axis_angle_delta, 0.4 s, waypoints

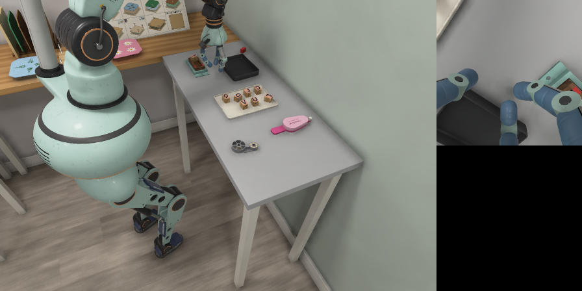R 402 -20 878, 0 0 -100, 16 99 0, 31, tips 0 -44 147, 12 6 147, -12 6 147. Base. Camera -283 -737 1469, 48 49 -73, 71 -70 1

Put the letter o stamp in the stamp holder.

position: -0.4 -6.3 -0.1; rotation: -0.01 0.01 -1.00 37.3; gripper: 3.1; thumb: 0.0 0.0 0.0; index: 0.0 0.0 0.0; middle: 0.0 0.0 -0.1
base: 0.0 0.0 0.0
